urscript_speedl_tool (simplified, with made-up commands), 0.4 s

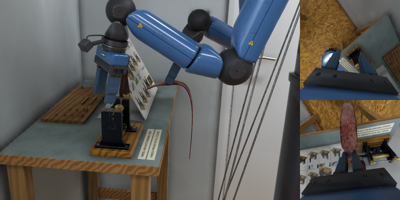R 73 330 1193, -40 91 5, -12 0 -99, 17. L -119 291 902, -21 98 1, -53 -12 84, 56. Base. Camera 514, 0 32 95, 100 -1 0

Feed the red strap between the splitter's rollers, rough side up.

right: speedl(in_tool([0.000, 0.001, 0.000, 0.00, 0.00, 0.00]), a=5)
right: rq_move(212)
left: speedl(in_tool([0.000, 0.000, 0.000, 0.00, 0.00, 0.00]), a=5)
left: rq_move(103)
set_base([0.083, 0.257, -0.037])
